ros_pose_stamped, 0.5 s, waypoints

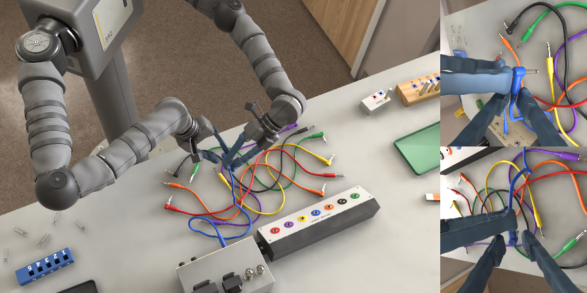R 502 -172 143, 46 21 -86, -57 -67 -47, 26. L 542 -186 128, -43 -59 -68, 60 38 -71, 11. Camera 767 -806 1411, -19 45 -87, 92 40 1
right_pose: {position: {x: 0.5025, y: -0.1722, z: 0.1427}, orientation: {x: -0.897, y: 0.356, z: -0.180, w: 0.190}}
right_gripper: {position: 0.0265}
left_pose: {position: {x: 0.5421, y: -0.1860, z: 0.1283}, orientation: {x: -0.396, y: -0.826, z: 0.394, w: 0.073}}
left_gripper: {position: 0.0112}

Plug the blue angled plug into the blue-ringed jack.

right_pose: {position: {x: 0.5194, y: -0.1743, z: 0.1251}, orientation: {x: -0.897, y: 0.359, z: -0.181, w: 0.186}}
left_pose: {position: {x: 0.5420, y: -0.1863, z: 0.1282}, orientation: {x: -0.396, y: -0.827, z: 0.393, w: 0.073}}
left_gripper: {position: 0.0000}
